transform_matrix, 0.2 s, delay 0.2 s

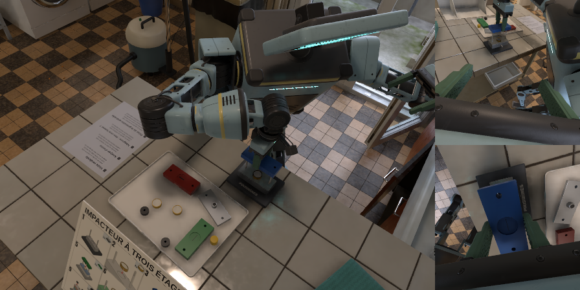R 392 -156 140, 0 0 -100, 66 -75 0, 50. L 316 283 287, 5 -89 -45, -100 -4 -3, 110. Base. Camera 949 -439 950, -60 15 -78, 16 98 6
right matrix: 0.747 0.664 0.003 0.392 0.664 -0.747 0.002 -0.156 0.004 0.001 -1.000 0.140; gripper: 0.050
left matrix: -0.014 -0.999 0.047 0.316 -0.447 -0.035 -0.894 0.283 0.894 -0.033 -0.446 0.287; gripper: 0.110
base: 0.000 0.000 0.000

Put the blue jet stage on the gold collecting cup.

right matrix: 0.747 0.665 0.005 0.392 0.665 -0.747 0.001 -0.156 0.004 0.003 -1.000 0.127; gripper: 0.038
left matrix: -0.014 -0.999 0.046 0.316 -0.447 -0.035 -0.894 0.283 0.894 -0.033 -0.446 0.286
